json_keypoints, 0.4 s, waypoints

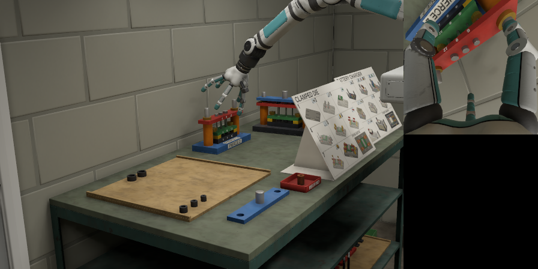R 888 -116 198, 59 2 -81, 81 2 59, 158, tips 0 -90 147, 86 -28 146, 53 73 147, -53 73 147, -86 -28 147. Base. Camera -247 1588 544, 58 -78 -23, -81 -58 -4
{"arm": {"points": [816.7, -118.0, 294.4, 815.7, -117.9, 145.0, 959.4, -113.9, 250.1], "thumb": [0.0, -89.6, 146.6], "index": [85.9, -28.2, 146.4], "middle": [52.7, 72.5, 146.6], "ring": [-52.8, 73.0, 146.7], "little": [-85.8, -27.7, 146.7]}, "base": [0.0, 0.0, 0.000]}

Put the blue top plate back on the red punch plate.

{"arm": {"points": [795.2, -93.4, 290.9, 799.5, -93.1, 145.3, 932.6, -89.5, 242.8], "thumb": [0.0, -77.3, 146.8], "index": [77.0, -24.8, 146.6], "middle": [46.7, 64.7, 146.7], "ring": [-47.4, 65.1, 146.8], "little": [-76.8, -24.9, 146.8]}}
